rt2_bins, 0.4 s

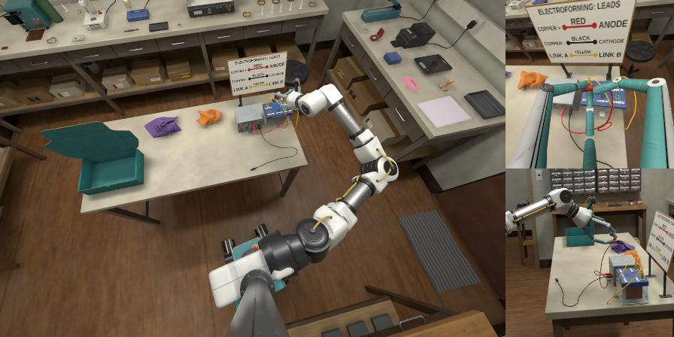R 714 -439 1078, 80 3 -60, -34 -80 -49, 11, tips 0 -9 199, 12 7 167, -11 7 201. Base. Camera 84 -33 1820, 37 -15 -92, -38 -93 0

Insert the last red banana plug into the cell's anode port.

0 141 134 111 26 116 189 255 128 128 128 128 128 128 128 128 128 128 128 128
